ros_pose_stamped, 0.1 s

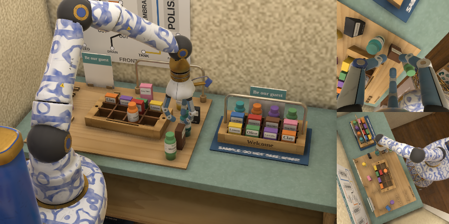R 439 -252 127, 1 1 -100, -100 3 -1, 33, tips 0 -24 147, 21 12 147, -21 13 147. Base. Camera -830 -599 1091, 78 24 -58, 27 -96 -3
pose: {position: {x: 0.4385, y: -0.2519, z: 0.1267}, orientation: {x: -0.697, y: 0.717, z: 0.000, w: 0.005}}
gripper: {position: 0.0330}
thumb: {thumb_x: 0.0000, thumb_y: -0.0243, thumb_z: 0.1467}
index: {index_x: 0.0211, index_y: 0.0119, index_z: 0.1471}
middle: {middle_x: -0.0214, middle_y: 0.0127, middle_z: 0.1469}
base: {forward: 0.0000, left: 0.0000, turn_left: 0.000}

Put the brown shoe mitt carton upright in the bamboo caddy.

pose: {position: {x: 0.4382, y: -0.2518, z: 0.1220}, orientation: {x: -0.696, y: 0.718, z: -0.003, w: 0.003}}
gripper: {position: 0.0328}
thumb: {thumb_x: 0.0000, thumb_y: -0.0243, thumb_z: 0.1468}
index: {index_x: 0.0211, index_y: 0.0118, index_z: 0.1471}
middle: {middle_x: -0.0213, middle_y: 0.0127, middle_z: 0.1469}
